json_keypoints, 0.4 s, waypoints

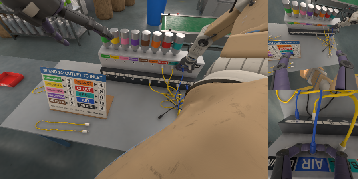R 240 -707 172, 19 -26 -95, 81 58 0, 8, tips 0 -13 128, 0 12 129. L 366 -166 555, 11 -57 -82, -83 -51 25, 126, tips 0 75 146, 0 -74 147. Base. Head -45 52. Camera 67 -57 706, 43 -43 -79, -71 -71 0
{"right": {"points": [218.0, -676.5, 285.9, 228.8, -715.3, 172.0, 251.9, -698.9, 172.1], "thumb": [0.0, -13.3, 128.4], "index": [0.0, 11.6, 128.8]}, "left": {"points": [352.9, -97.7, 652.3, 305.4, -203.1, 572.6, 425.9, -128.9, 536.4], "thumb": [0.0, 74.5, 146.0], "index": [0.0, -74.1, 146.5]}, "base": [0.0, 0.0, 0.000], "head": [-0.785, 0.909]}

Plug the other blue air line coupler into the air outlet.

{"right": {"points": [218.1, -676.3, 286.5, 232.1, -712.6, 172.6, 248.4, -701.0, 172.6], "thumb": [0.0, -8.3, 125.4], "index": [0.0, 3.6, 124.8]}, "left": {"points": [352.9, -97.6, 652.2, 305.3, -203.1, 572.5, 425.9, -128.9, 536.4]}, "base": [-0.2, 0.2, 0.000]}
